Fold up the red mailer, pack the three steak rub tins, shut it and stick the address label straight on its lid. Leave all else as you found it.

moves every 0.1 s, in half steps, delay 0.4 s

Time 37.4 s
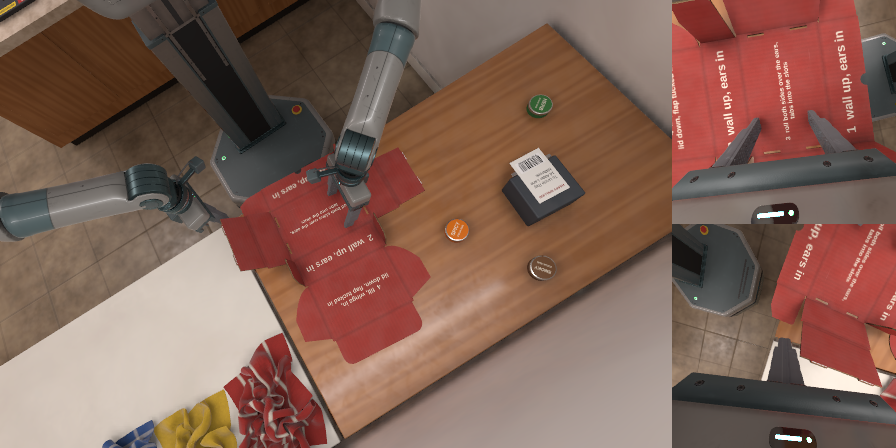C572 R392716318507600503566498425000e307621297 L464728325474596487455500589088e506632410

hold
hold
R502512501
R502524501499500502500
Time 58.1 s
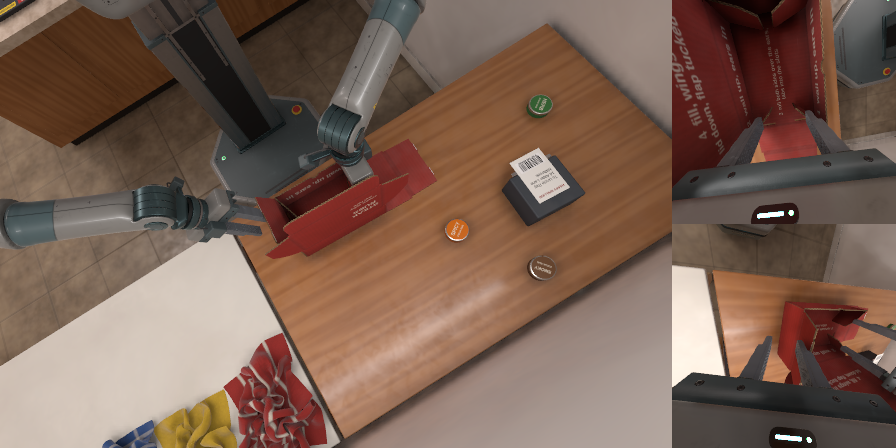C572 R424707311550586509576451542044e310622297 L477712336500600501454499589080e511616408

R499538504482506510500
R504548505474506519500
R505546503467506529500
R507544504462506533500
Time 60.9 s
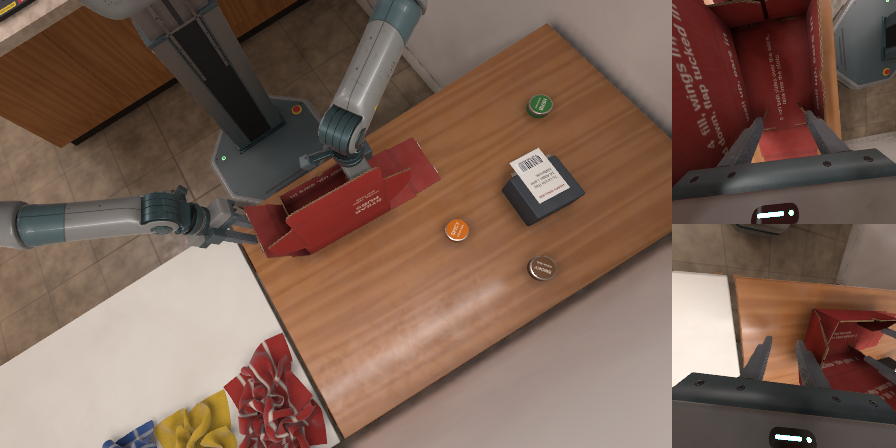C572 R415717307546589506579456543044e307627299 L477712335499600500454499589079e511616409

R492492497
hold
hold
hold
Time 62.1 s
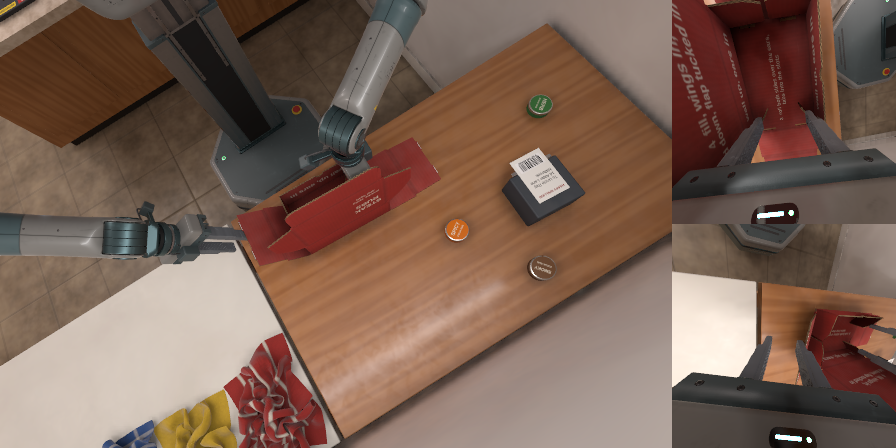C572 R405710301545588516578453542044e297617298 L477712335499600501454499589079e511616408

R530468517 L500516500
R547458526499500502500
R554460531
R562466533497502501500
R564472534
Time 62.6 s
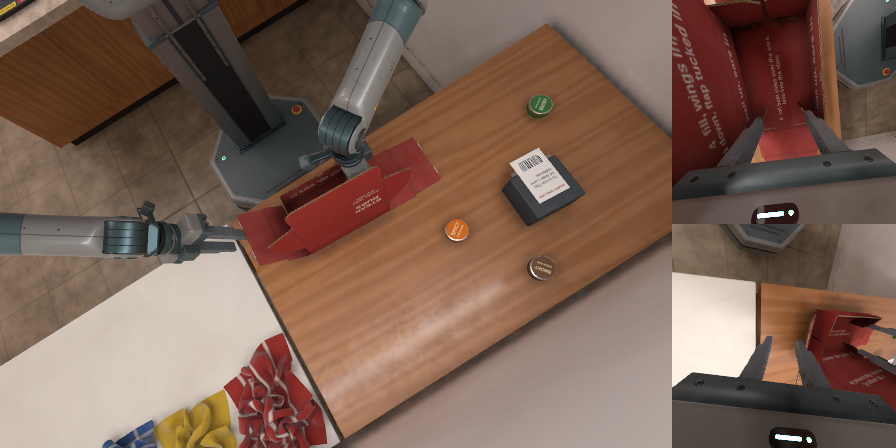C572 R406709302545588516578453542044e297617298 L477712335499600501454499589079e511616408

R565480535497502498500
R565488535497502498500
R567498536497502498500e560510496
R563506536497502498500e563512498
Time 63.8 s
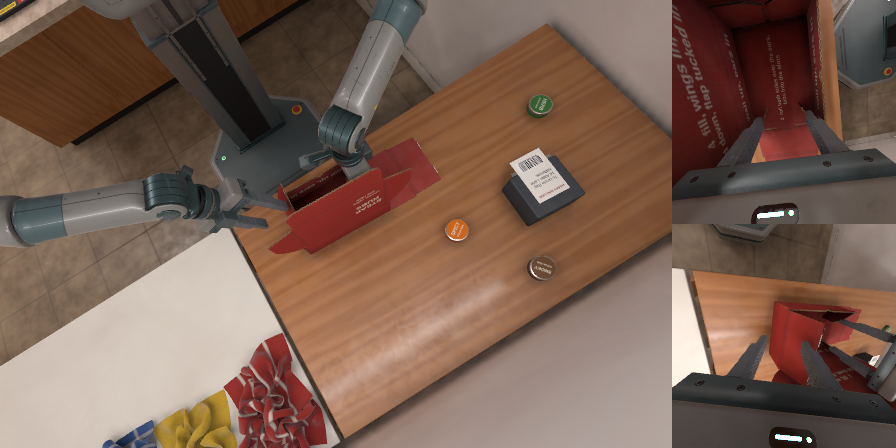C572 R430702315547588511578453542064e318618295 L477712335499600500454500589079e511616408

R546552525492504497500
R536556518489506498500
R523560515488506500500
R510562507481506507500
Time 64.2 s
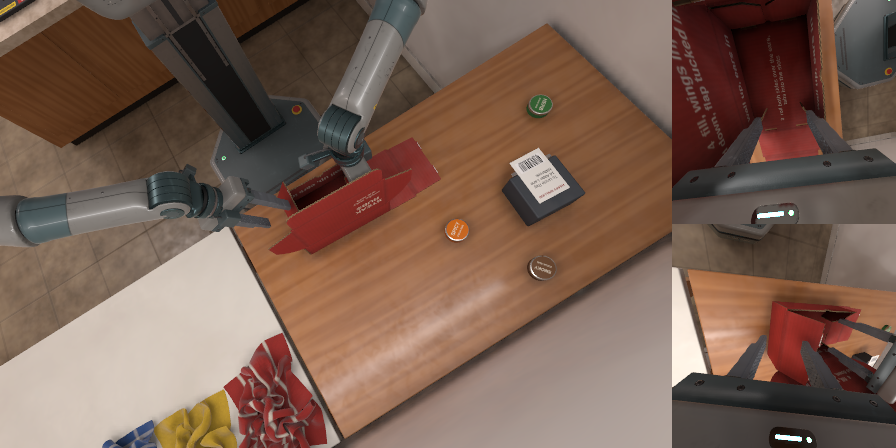C572 R432703316547588510578453542064e320619295 L477712335499600499454500589083e511616409

R497558501477506514500
R494540498480504513500
R495522497
R497508498494502506500
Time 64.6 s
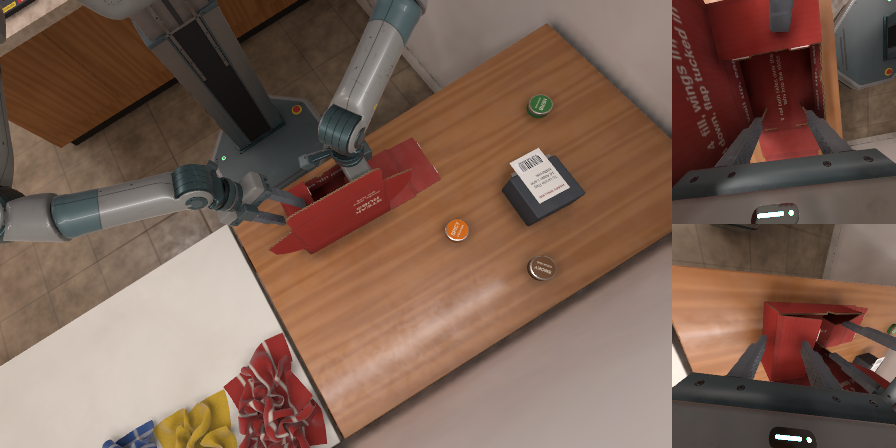C572 R438712319549587505578454542064e327627298 L477712335499600499454500589083e511616409

hold
R498502499
hold
R498502499498500503480
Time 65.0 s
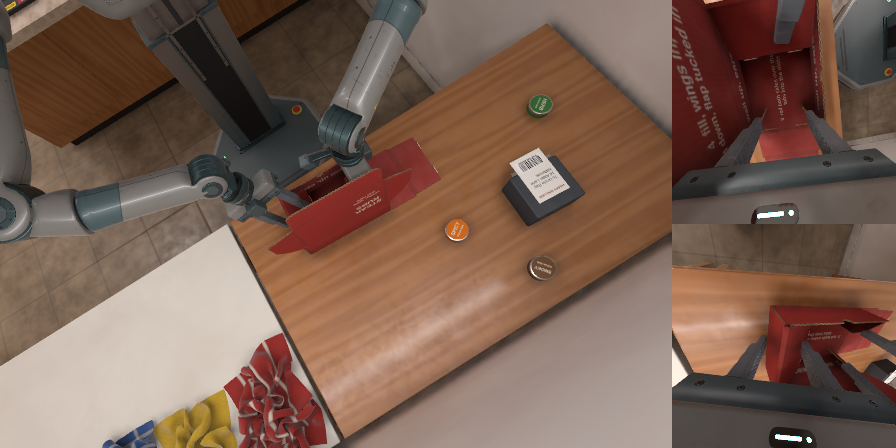C572 R438719319544590495582463544064e332631300 L477712335499600499454500589083e511616409

R497504501494500506500
R497512501487502513500
R499522502477502521500
R499532502469504530500
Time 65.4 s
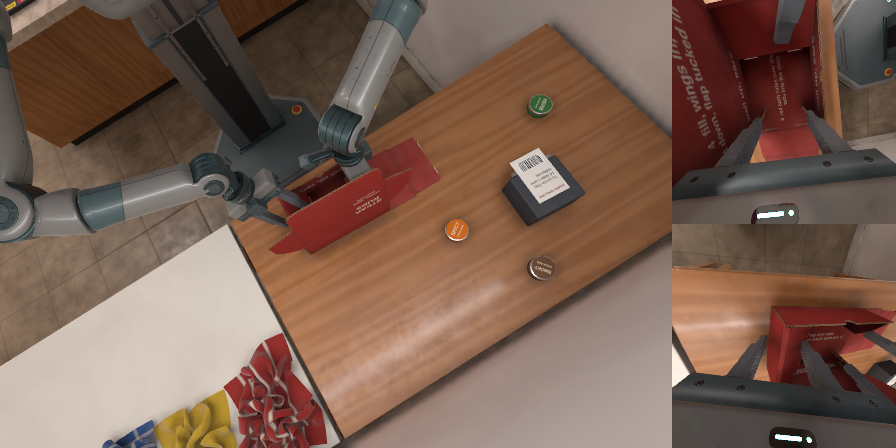C572 R438719319543590494582464544064e332631300 L477712335499600499454500589083e511616409

R498534499464502534500
R498530499468502531500
R497522498474502526500
R497514498482502517500
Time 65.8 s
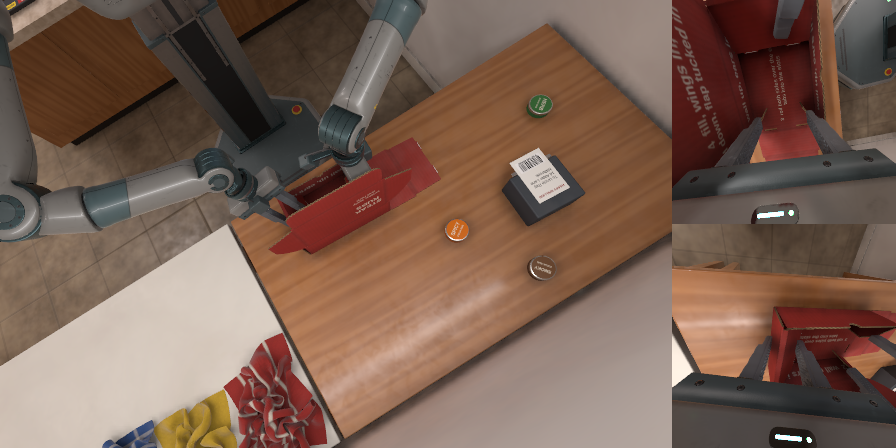C572 R438721319538592488584471545045e337632301 L477712335499600499454500589083e511616409

hold
hold
hold
hold
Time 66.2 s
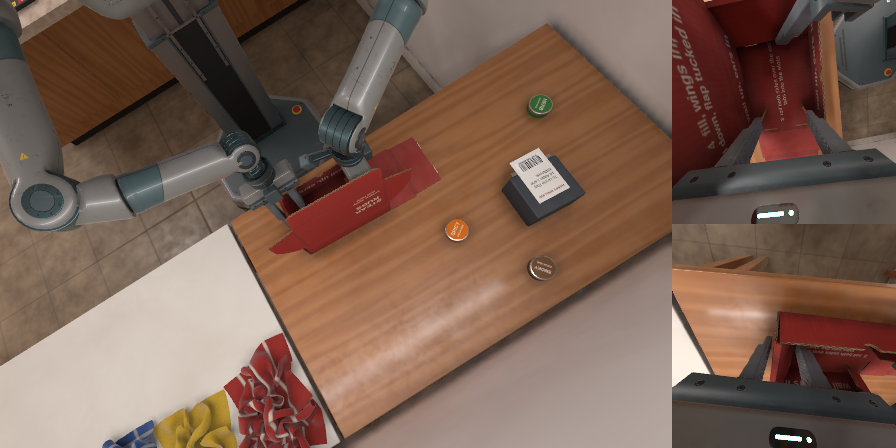C572 R438726319521593471588494547045e351633305 L477712335498600499454500589083e511616409

R495498497500500500492
R489498495
R484498492500500500492
R484498492
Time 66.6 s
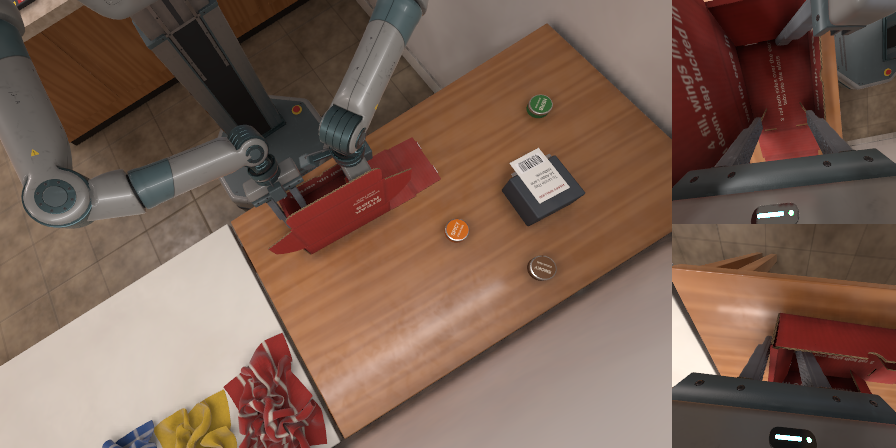C572 R437727319518593467588500547045e355634306 L477712335498600499454500589083e511616409

R489498495500500500492
hold
R495500497501500503492
hold
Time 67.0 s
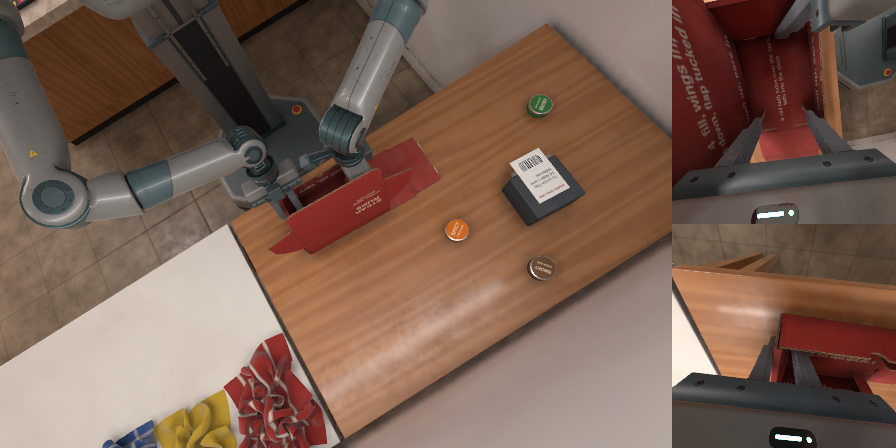C572 R436727318518593467588500547029e354633305 L477712335498600499454500589083e511616409

R497502498499500502494
hold
R500502500500500500497
R500502500500500500500
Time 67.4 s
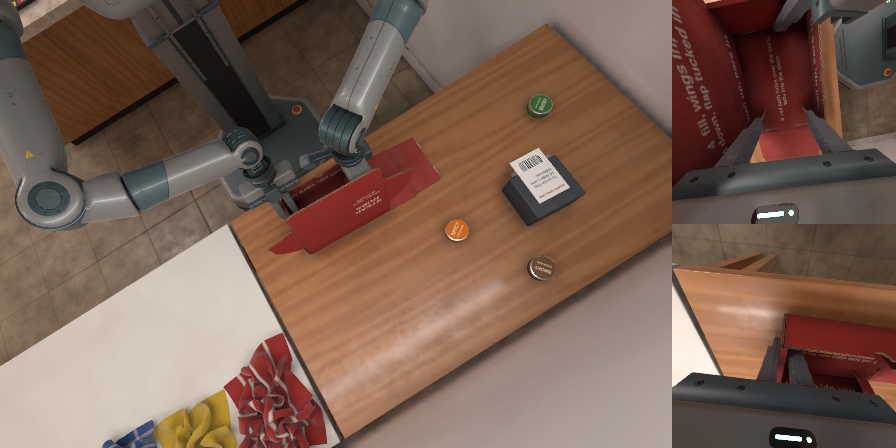C572 R435726318518593467588500547014e352633305 L477712335498600499454500589083e511616409

R500502500500500500497
L498500506501502503500
L497468508499506504500
L496444507497514505500
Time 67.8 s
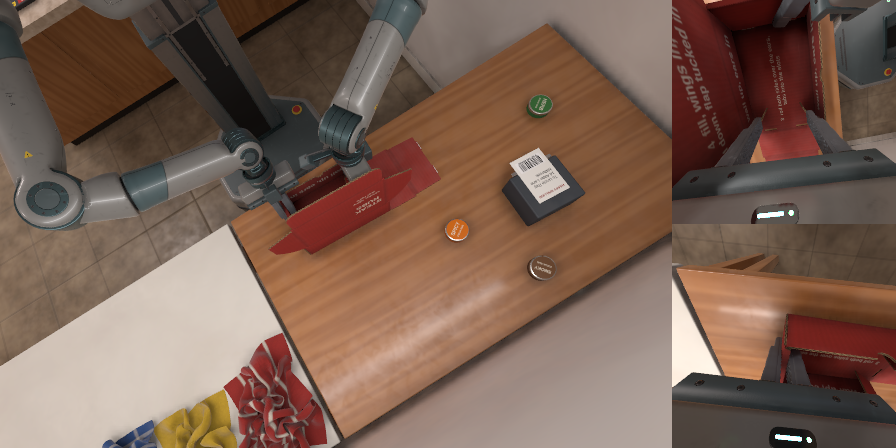C572 R435727317518593467588500547009e352633305 L477712335499600499454500589083e511616409

L490432501494520506500e517460514
L485440497495526504500e509466504
R498502503 L483456494495530504500
L484472492498528503500
L489486495499520502500
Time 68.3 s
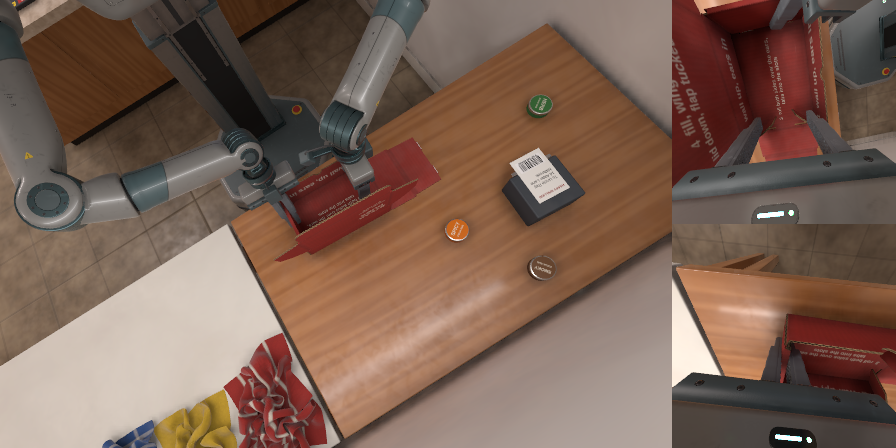C572 R435727317518593467588500547008e352633305 L477709336497600499457500590083e512615410

hold
L496496499
hold
hold
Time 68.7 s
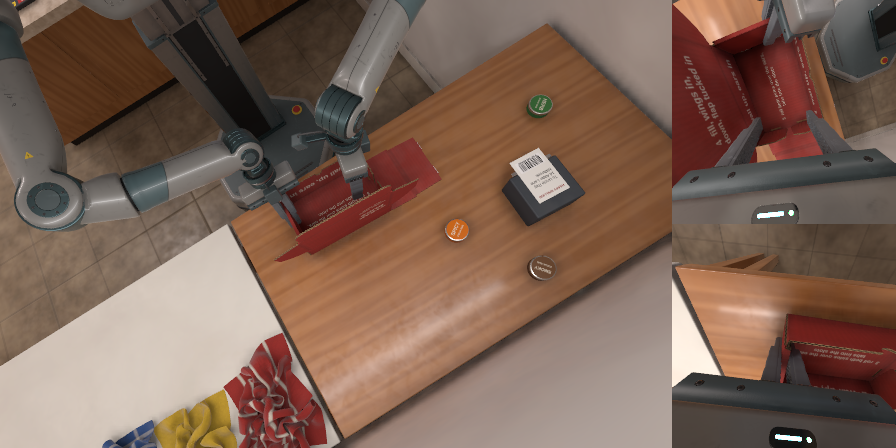C572 R435727317518593467588500547008e352633305 L475701335494600496471502596083e514610411

hold
L487496494497514501460
L475494486496528502460
L465494480494540501460
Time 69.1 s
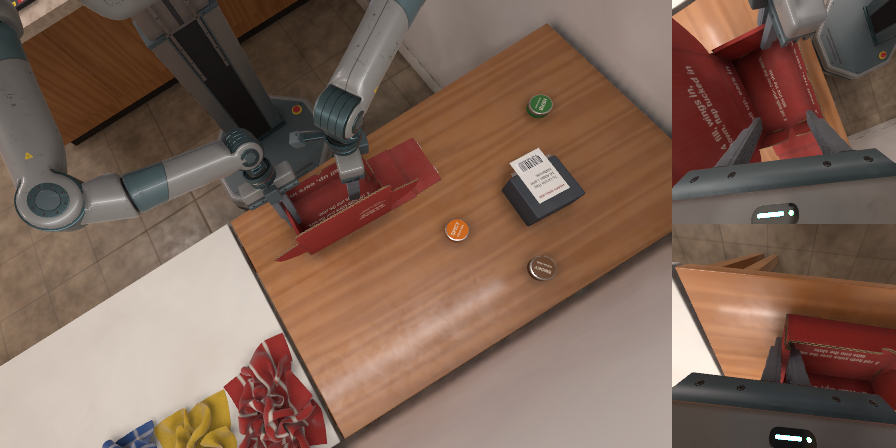C572 R435727317518593467588500547008e352633305 L474700334494600497476502597083e514610411

L463492476494544501460
L460492477494544501460
L459492475493546503500
L456496472493546503500e477500466
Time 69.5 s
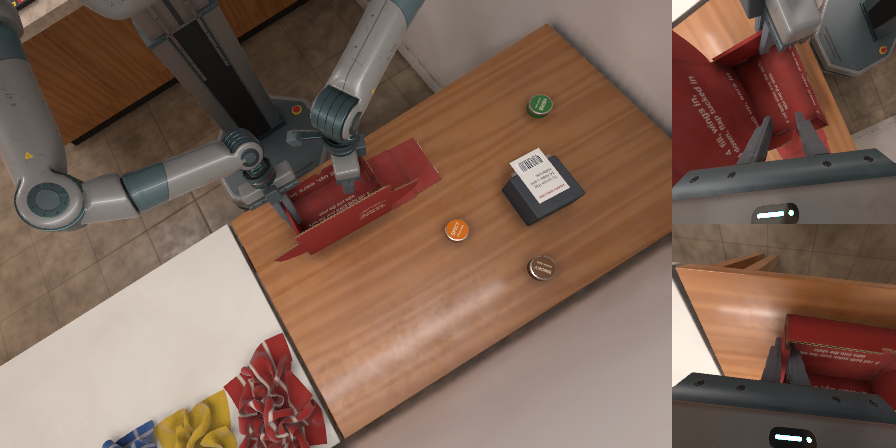C572 R435727317518593467588500547008e352633305 L472700333493600496484503599043e513610410

L451500468494546501500
L445504460496544499500
L441508452495544497500
L435512446495544497500
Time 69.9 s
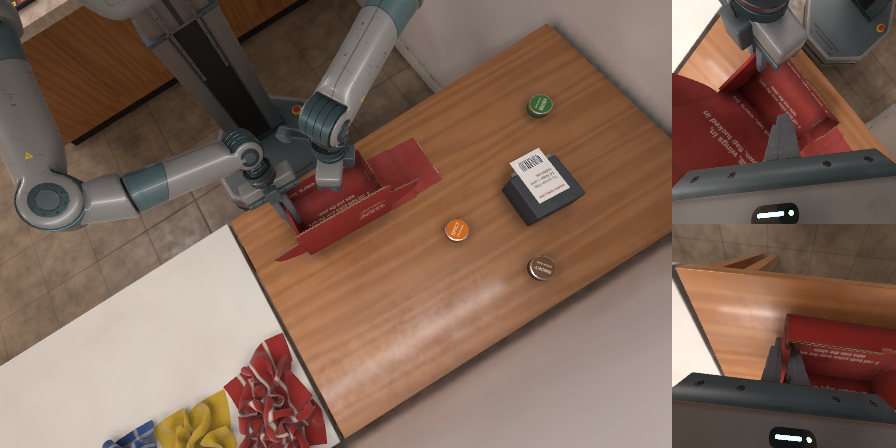C572 R435727317518593467588500547008e352633305 L466699329491599495509506599000e511610406

L432514444495546497500
L430516442495546497500
L430520442495544497500e430512435
L436534449495538497500e428522439
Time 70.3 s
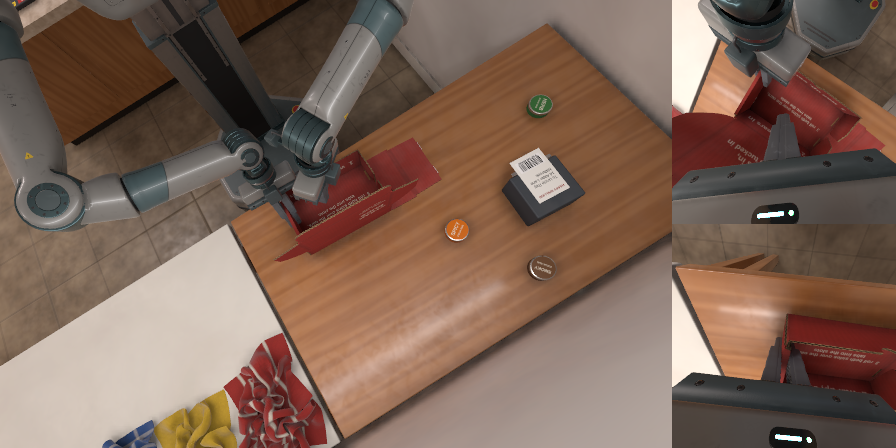C572 R435727317518593467588500547008e352633305 L457700322490599495534508594000e505610399

L443546456497530498500
L463550473497520498500
L484546487
L500540500
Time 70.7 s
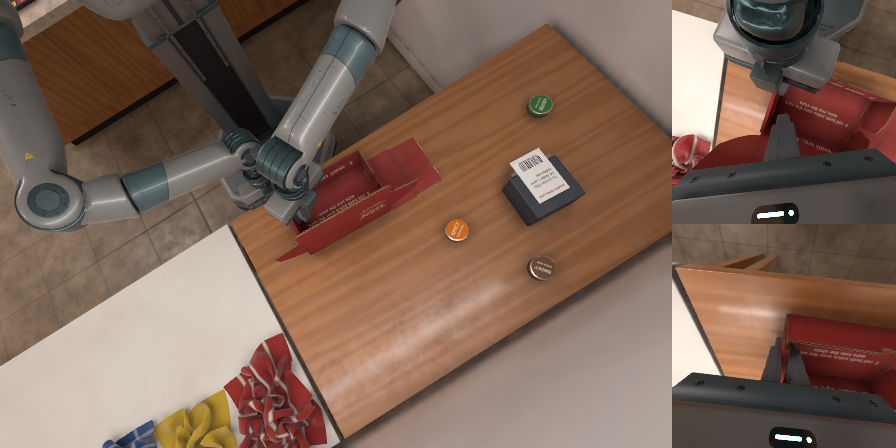C572 R435727317518593467588500547008e352633305 L446703312490599495557510581000e495613388

L505540503
L507552504
L508562505
L508564505
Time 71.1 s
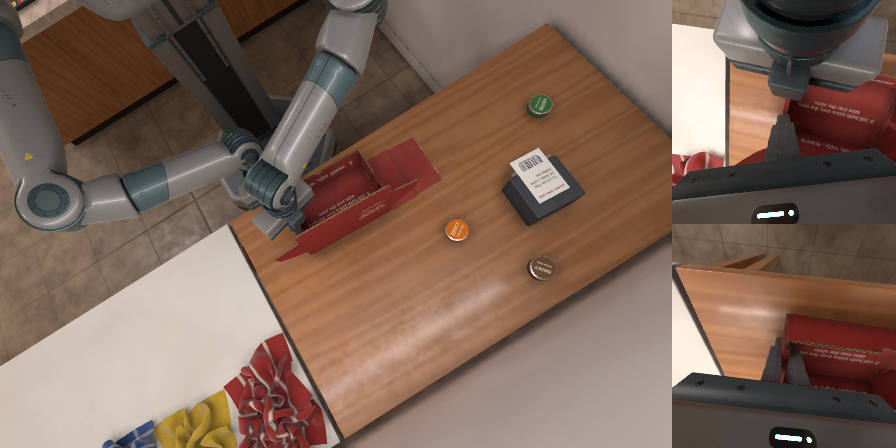C572 R435727317518593467588500547008e352633305 L440710308491599495566510574000e486617382

hold
hold
R499500504500500500508
L508562505
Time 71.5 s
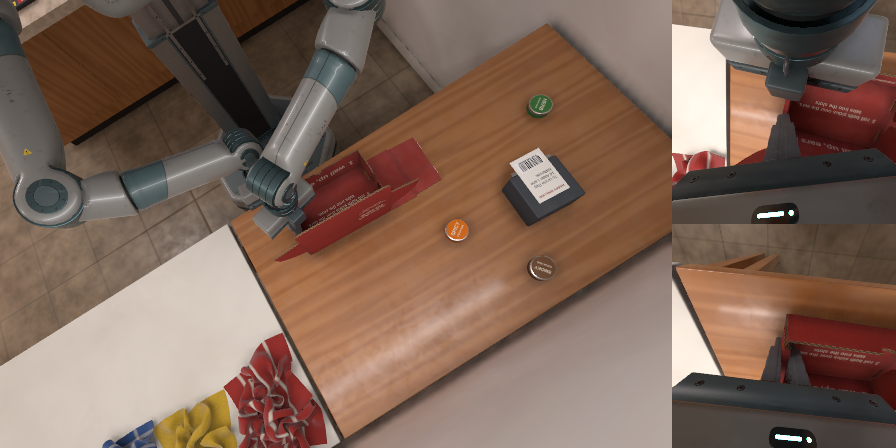C572 R435727317517593467588500547009e352633305 L440710308490599494566512574000e486618382

L508560505
R499500502 L505550503
L503536502502498497500
L500524500
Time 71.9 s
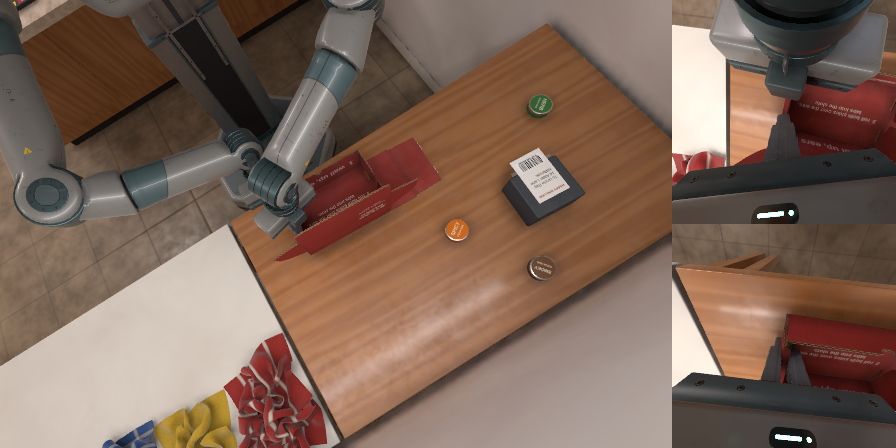C572 R435727317517593467588501547009e353633305 L441710308489599494566512574000e486619383

L497514501
L497512501
hold
hold
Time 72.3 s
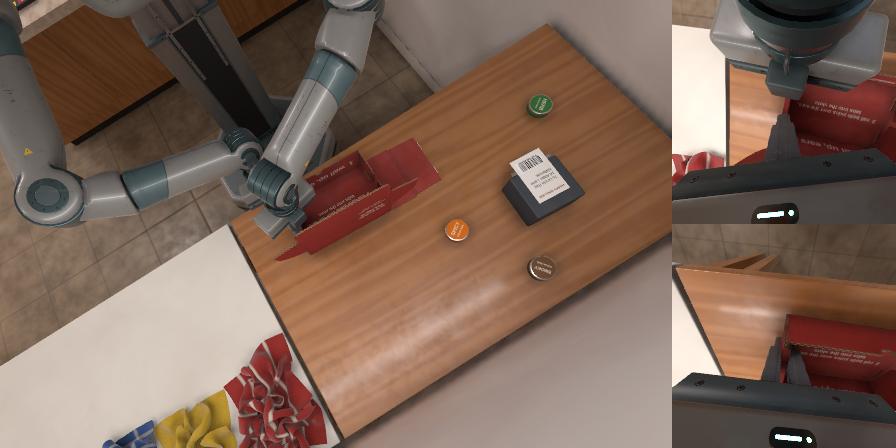C572 R435727317517593467588501547009e353633305 L441710308490599494566511574000e486619382

hold
R499500502500500500492 L504490505e506488502
L511468509500502500500
L521452523500504500500
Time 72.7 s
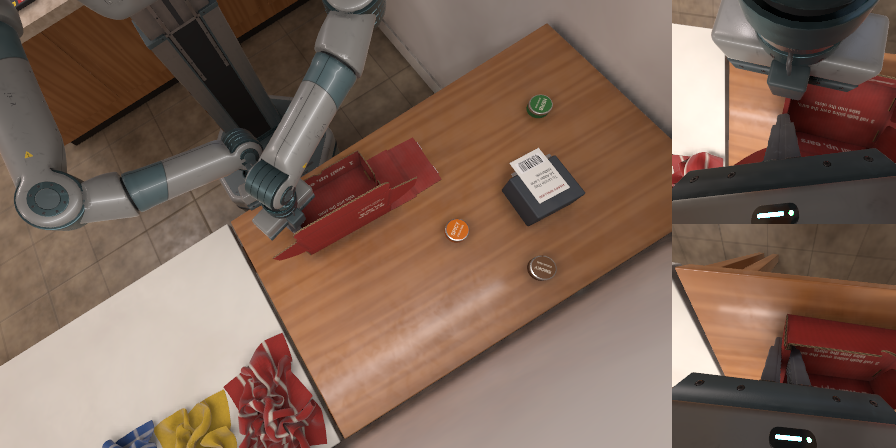C572 R435727317518593467588500547009e352633305 L440710307491599495566510574000e486619382

L531446540498508499500
L558462562499512497500
L587478576501518496500e574474565
L607492584503520495500
R501500503 L614496589503522495500
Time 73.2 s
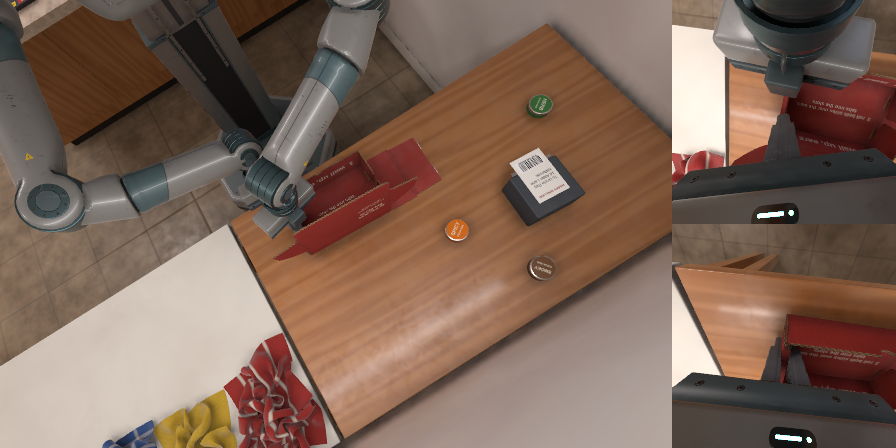C572 R435727317518593467588500547009e352633305 L442707308491599495567510574000e488615383

L616498590504522493500
L616498590503522492500e567484587
L616498590503522492500e561482585
L616498590503520492500e558480588
